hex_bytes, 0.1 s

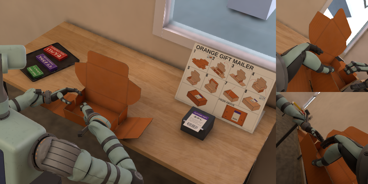R -164 1245 1267, -20 85 49, -33 -53 78, 53, tips 13 6 105, 18 72 105, 4 72 105. L -222 1243 1377, 84 3 -54, -54 13 -83, 62, tips 20 -5 105, 18 -77 105, 4 -83 105. Base. Camera 1323, 4 65 76, 100 -6 0

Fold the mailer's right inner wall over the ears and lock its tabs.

80180580080080080059B80080080080080080080080080080080080080080080064880080080080080080080180E800800800800
